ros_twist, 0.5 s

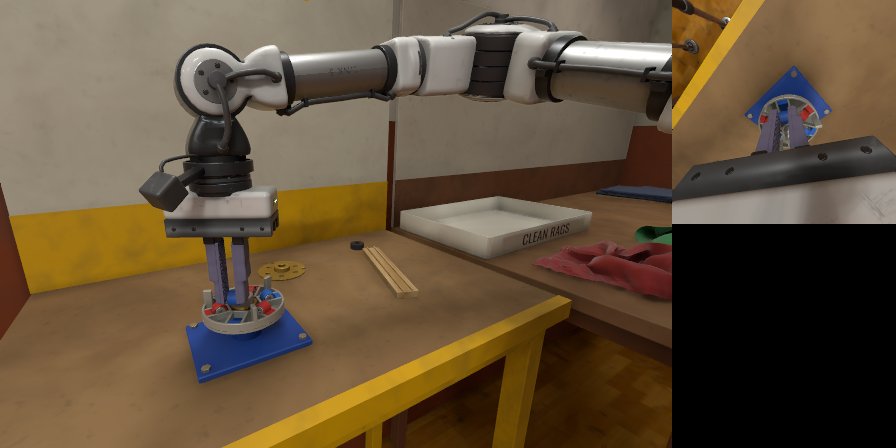R 502 449 89, 0 0 -100, 17 99 0, 13. Base. Camera 137 385 265, 95 -16 -26, -17 -99 0

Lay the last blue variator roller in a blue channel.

twist: {linear: {x: 0.000, y: 0.000, z: -0.028}, angular: {x: 0.00, y: 0.00, z: 0.02}}
gripper: {position: 0.008}
cmd_vel: {linear: {x: 0.000, y: 0.000}, angular: {z: 0.000}}
